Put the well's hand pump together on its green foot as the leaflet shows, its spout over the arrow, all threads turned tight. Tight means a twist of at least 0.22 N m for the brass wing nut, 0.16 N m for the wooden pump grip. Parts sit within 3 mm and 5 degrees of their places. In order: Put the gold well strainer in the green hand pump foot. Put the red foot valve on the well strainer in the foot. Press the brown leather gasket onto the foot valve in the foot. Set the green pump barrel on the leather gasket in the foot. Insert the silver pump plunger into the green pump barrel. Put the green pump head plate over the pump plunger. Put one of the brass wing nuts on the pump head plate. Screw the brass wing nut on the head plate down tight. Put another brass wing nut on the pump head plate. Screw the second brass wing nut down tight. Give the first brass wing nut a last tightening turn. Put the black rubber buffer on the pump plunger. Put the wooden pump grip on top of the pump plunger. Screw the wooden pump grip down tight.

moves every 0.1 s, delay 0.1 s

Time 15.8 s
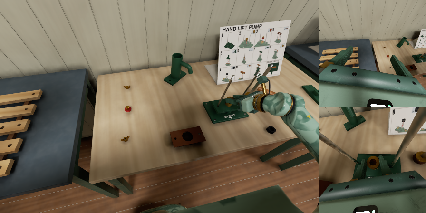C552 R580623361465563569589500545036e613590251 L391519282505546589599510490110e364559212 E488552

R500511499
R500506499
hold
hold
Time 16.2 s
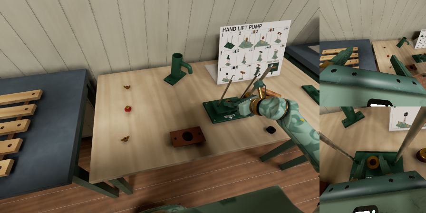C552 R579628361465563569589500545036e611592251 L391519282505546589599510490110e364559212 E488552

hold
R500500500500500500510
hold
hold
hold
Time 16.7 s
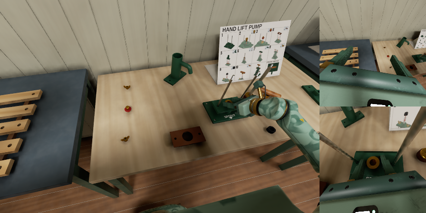C552 R579628361465563569589500545046e611592251 L391519282505546589599510490110e364559212 E488552

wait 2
R505487490
R508474481e511490481
R503467472501498500500
R492468468500496500500
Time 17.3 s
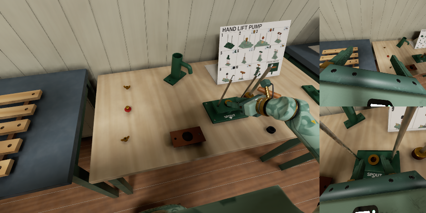C552 R581622356465563569589500545046e614590247 L391519282505545589599510490110e364559212 E488552

R473480470500493500500
R456494476500490500494
R447501481500489501500
R445502484500489501500
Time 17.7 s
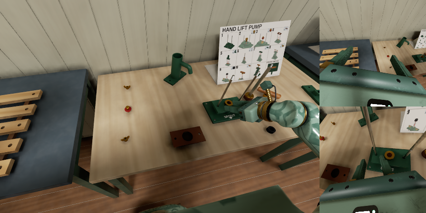C552 R568615344458563565584499555040e616587240 L391519282505546589599510490110e364559212 E488552

R444503489500489500500
R443504495500489500500
R443503501500488501500
R444503505499488501500
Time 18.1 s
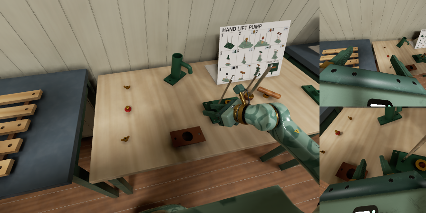C552 R544617341448563558574499567040e612592246 L391519282505546589599510490110e364559212 E488552

R445503509500489500500
R445503510500489500500e468517536
R445503511500489500500
R445503511500489501500
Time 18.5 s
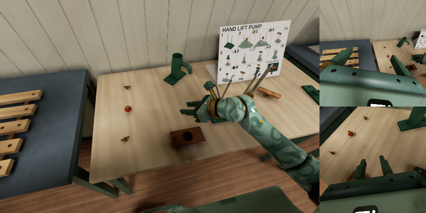C552 R521619344439563548562500578040e602598261 L391519282504546589599510490110e364559212 E488552

R445503512500489501500
R446504511500489500500
R446504511500490500500
R445503511500490500500
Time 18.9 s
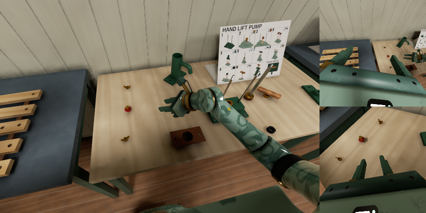C552 R495621350432563537548500588040e583601279 L391519282504546589599510490110e364559212 E488552

R445503512500489500500
R446503512500489500500e454494526
R448503511500490500500
R453502509500491500500
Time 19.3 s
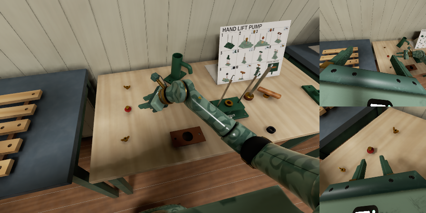C552 R475622354427563527535500594040e569600288 L391519282504546589599510490110e364559212 E488552

R471501506
R490500502500498501500
hold
hold
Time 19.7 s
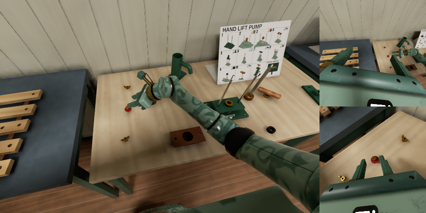C552 R465623356425563522528500596040e557597294 L391519282505546589599510490110e364559212 E488552

R494511502
R487521504
R484524504501500500500
R486523504
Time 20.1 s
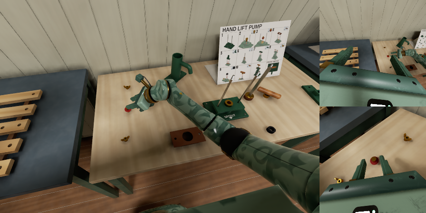C552 R462628358425563522528500596040e554597293 L391519282505546589599510490110e364559212 E488552

R488520503
R490516502
R494509501
hold
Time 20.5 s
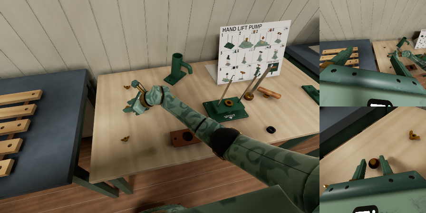C552 R456637359425563522528500596040e546596293 L391519282505546589599510490110e364559212 E488552

hold
hold
R501500500500501500460
hold
R500499500500500500500
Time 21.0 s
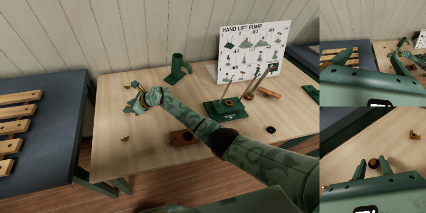C552 R457637359426563523529500596026e546596293 L391519282505546589599510490110e364559212 E488552

hold
hold
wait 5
R503483499
R509469497500501500500
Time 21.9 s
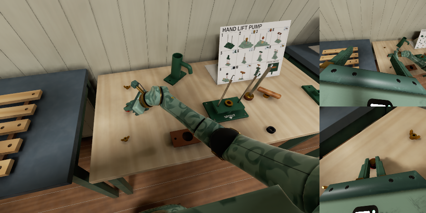C552 R457636359426563523529500596017e547596293 L391519282505546589599510490110e364559212 E488552

R525470491500504500500e529508493
R541480485500508500500
R550487482499509500500
R552491482499509500500
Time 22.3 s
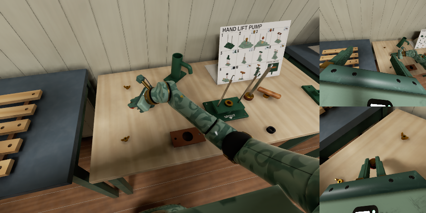C552 R469625355428563529537499593017e563601288 L391519282505545589599510490110e364559212 E488552

R552494481500509500500
R553495481500510501500e543508467
R554494481500510501500e541504466
R554494482500510500500e541499466
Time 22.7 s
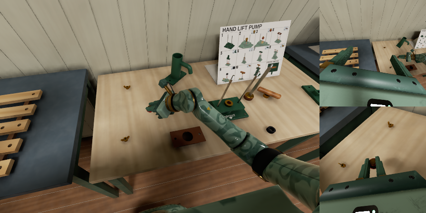C552 R491623347432562539549500587017e582604275 L391519282505545589599510490110e364559212 E488552

R554494484500510500500e540495467
R555495486499510500500e539492467
R556495488499510500500
R557494492500510500500
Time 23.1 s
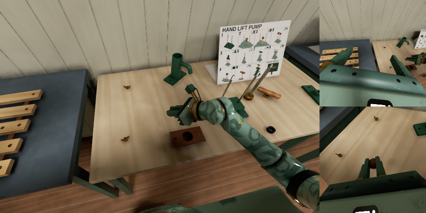C552 R514620340438563548561500579017e599600260 L391519282505545589599510490110e364559212 E488552

R558494496500510499500
R558494499500510499500
R558494502500510500500
R558494504500510500500
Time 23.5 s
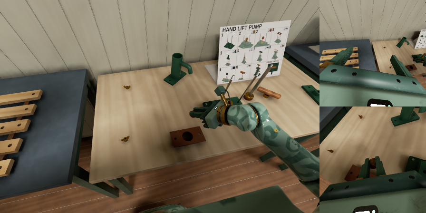C552 R538618339446563556572500570017e612592248 L391519282505545589599510490110e364559212 E488552

R559495505500510500500e517483475
R559495505500510499500
R559495506500511499500
R559495507500511499500
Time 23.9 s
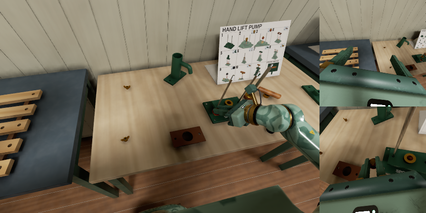C552 R562615341454563563581500559017e618585239 L391519282505545589599510490110e364559212 E488552

R556496511500510500500
R550498517500510500500
R528502526500507500500
R505506533501504499500
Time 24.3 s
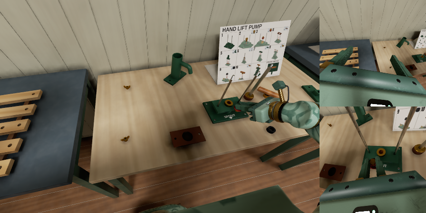C552 R582614345462563568588501548017e620582237 L391519282505545589599510490110e364559212 E488552

R492509535
R487508530
R491504518
hold
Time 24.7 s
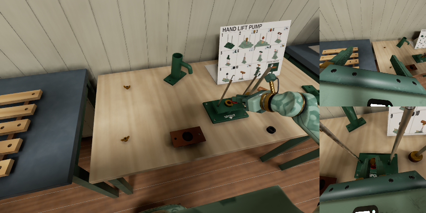C552 R581617359465563569589500545017e618584250 L391519282505546589599510490110e364559212 E488552

R499500500
hold
hold
R499504501
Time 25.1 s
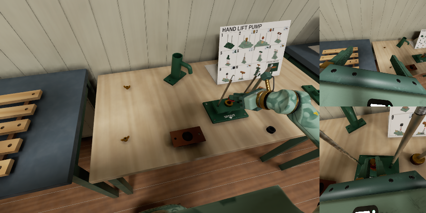C552 R580618360465563570589500545017e618585252 L391519282505546589599510490110e364559212 E488552

R499508501500500501500
R499508501
R499506500
R500506499
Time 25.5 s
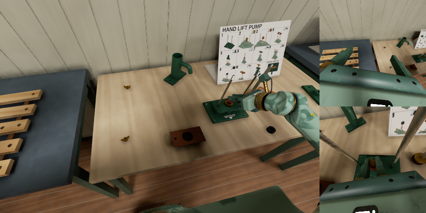C552 R580620361464562570589500545017e617586252 L391519282505546589599510490110e364559212 E488552

R500507499
R500507500
R500505500
R500503499
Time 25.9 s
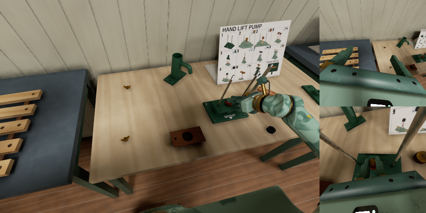C552 R579623361464562570589501545017e616587252 L391519282505546589599510490110e364559212 E488552

hold
hold
hold
R501500500500500500517
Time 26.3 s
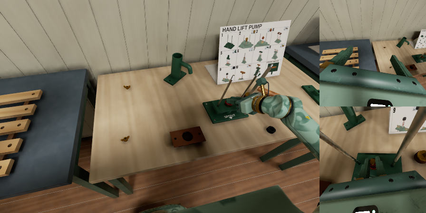C552 R579624361464562570589500545017e615588251 L391519282505546589599510490110e364559212 E488552

hold
R500499500
hold
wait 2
R504488492
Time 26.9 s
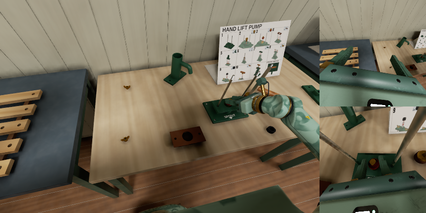C552 R580624361464562570589500545034e615588252 L391519282505546589599510490110e364559212 E488552

R508476482
R507467473500499500500
R502465468499497499506e513482475
R487471465499493499500e509486477
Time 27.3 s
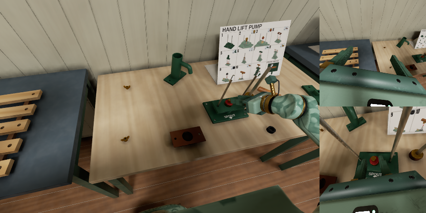C552 R582616354464562570589500545034e620583245 L391519282505545589599510490110e364559212 E488552

R472479465499490499500
R462484468499489499500
R456486473499488499500
R451486481498487499500
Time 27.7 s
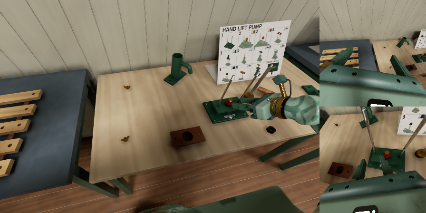C552 R572606340458564564583499556040e623578237 L391519282505546589599510490110e364559212 E488552

R448485489498486499500
R447486495498487499500
R447486498499487499500
R448485501499487499500
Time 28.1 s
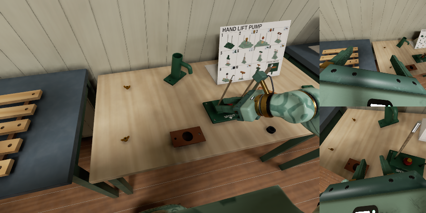C552 R548600334448567553570499571040e624575254 L391519282505546589599510490110e364559212 E488552

R449485503499488499500
R448485503499488499500
R448485503499488500500
R448485503499487500500e461515547
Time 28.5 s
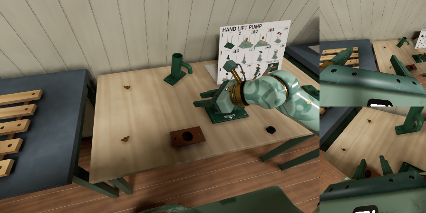C552 R527594335441569542557499582040e615578275 L391519282504546589599510490110e364559212 E488552

R448485503498487499500e458511546
R451486503499488499500
R458487503499490499500
R474492501
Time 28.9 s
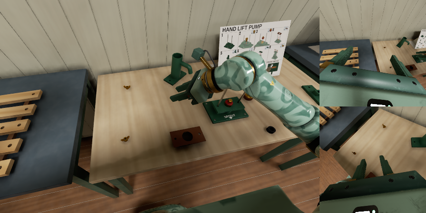C552 R509589337436570531544500590040e602581289 L391519282504546589599510490110e364559212 E488552

R491496500500498500500
hold
hold
hold
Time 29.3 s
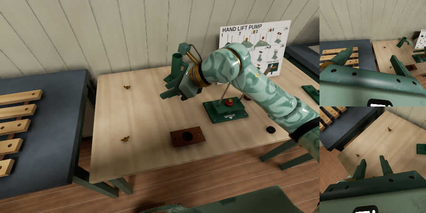C552 R502587337435571528539500592040e596581295 L391519282505546589599510490110e364559212 E488552

hold
R500500500
R500501500
hold
R500500499
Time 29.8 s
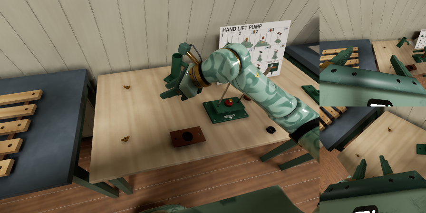C552 R502587338435571528539500592040e596581295 L391519282505546589599510490110e364559212 E488552

hold
hold
B500498497
B499491489
B498481477
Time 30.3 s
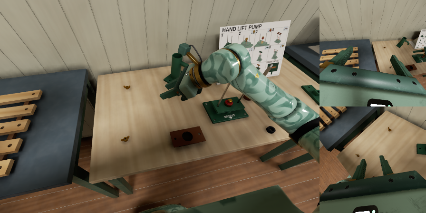C552 R502587337435571528539500592040e597581295 L391519282505545589599509490110e364559212 E488552

B497471464
B496462453
B495455444
B494449438
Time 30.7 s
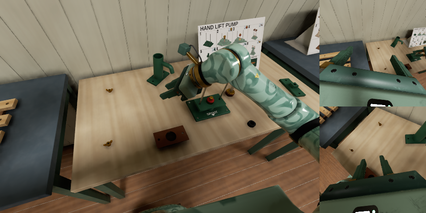C552 R502587337435571528539500592040e597581295 L391519282505546589599509490110e364559212 E488552

B493445433
B493445431
B493445432
B493448436
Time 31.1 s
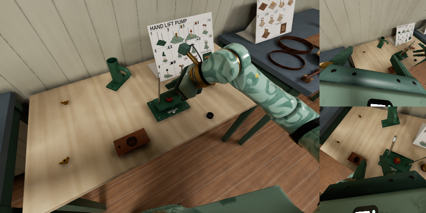C552 R502587337435571527539500592040e596581294 L391519282505546589599510490110e364559212 E488552

B494453442
B496459450
B497467460
B498477471
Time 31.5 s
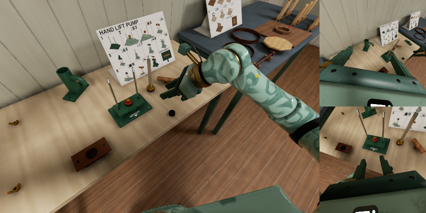C552 R502587337435571527539500592040e598581294 L391519282504546589599510490110e365559214 E488552

B499488484
hold
hold
hold
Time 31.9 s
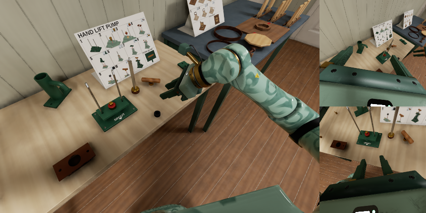C552 R502587337435571527539500592040e596581295 L391519282504546589599510490110e364559212 E488552

hold
hold
hold
hold
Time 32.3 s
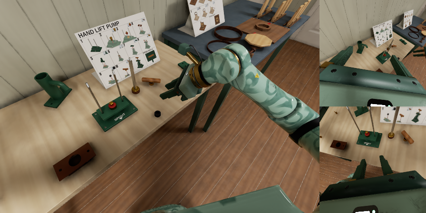C552 R502587337435571528539500592040e596581295 L391519282505546589599510490110e364559212 E488552

hold
hold
L498514506498504501484
L495529513495508502500
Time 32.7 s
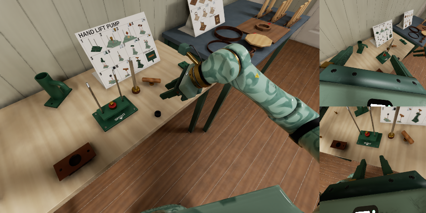C552 R502587337435571528539500592040e596581295 L390521283506547588599510488094e364561212 E488552

L494541517493511502500
L494548518492512502500
L495551517492512502500
L496553515493512502500
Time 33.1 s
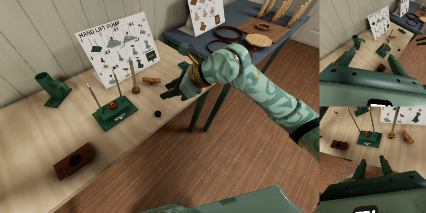C552 R502587337435571528539500592040e596581295 L388538290518555582595511472094e368569211 E488552

L498554511494512502500
L499554508494511501500e515522491
L501554504495511501500e516521490
L503554501495510500500e516519487
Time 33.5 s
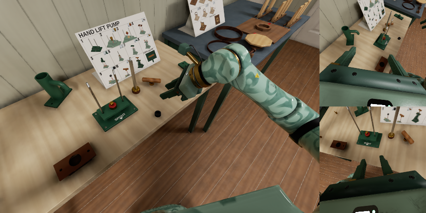C552 R502587337435571528539500592040e596581295 L388561295530562572589509455094e374579207 E488552

L505555498496509500500e517517485
L506554495496509500500e517515484
L508554492496509500500e518513484
L510553490497509500500
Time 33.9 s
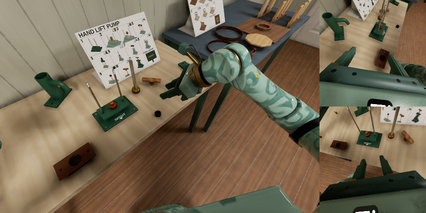C552 R502587337435571528539500592040e596581295 L390584294540566563581506442094e382587201 E488552

L512552487497508499500
L513550485497508499500
L514549482498507499500e519509483
L515548481498507499500e519509483
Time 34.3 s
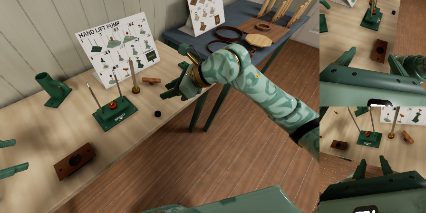C552 R502588337435571528539500592040e596581295 L395607288549568555573503432094e389591193 E488552

L515544482498506499500e516506486
L512536485498505499500e512503489
L507521490499503500500
L502507496
